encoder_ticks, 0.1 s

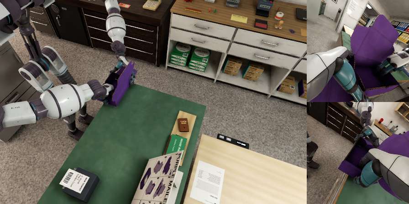R joints 79 51 -98 112 88 -43 -36, 506 -96 871, -1 -6 -100, 1 100 -6, 15, tips 20 40 154, 29 75 153, 6 77 154. L joints 46 63 -82 114 110 8 15, 500 93 875, -3 -89 -45, -100 3 1, 119, tips 21 21 147, 30 -142 146, 6 -135 153. Torso joints 553. Base. Camera 1019 -703 1879, -19 56 -81, 93 36 3
2951,2632,932,3320,3048,1553,1641,15,20,40,154,29,75,153,6,77,154,2573,2766,1119,3347,3301,2133,2224,119,21,21,147,30,-142,146,6,-135,153,553,0,0,2048

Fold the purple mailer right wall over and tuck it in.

2957,2644,916,3349,3028,1564,1666,1,22,44,153,30,75,153,6,76,154,2587,2765,1105,3347,3320,2136,2215,119,23,18,148,30,-140,147,5,-127,154,552,0,0,2048
